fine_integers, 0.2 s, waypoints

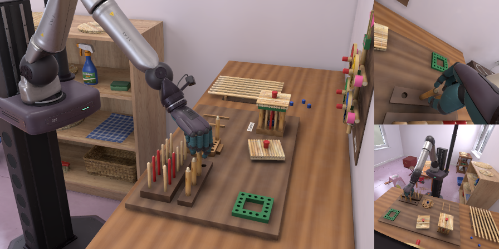R 619 124 111, 5 0 -100, 100 4 5, 13, tips 15 27 124, 15 66 125, 7 43 74, -10 41 66, -22 39 60. Base. Camera 1224 -633 684, -58 68 -45, 76 65 0
61944,12426,11071,21464,22432,630,1252,1462,2739,12405,1480,6646,12508,653,4336,7390,-985,4073,6554,-2167,3925,5988,0,0,0

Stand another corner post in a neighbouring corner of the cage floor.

61968,12452,11076,21480,22432,580,111,1477,3416,12406,1533,5779,12530,632,4369,7372,-986,4073,6566,-2136,3922,5930,-45,35,0
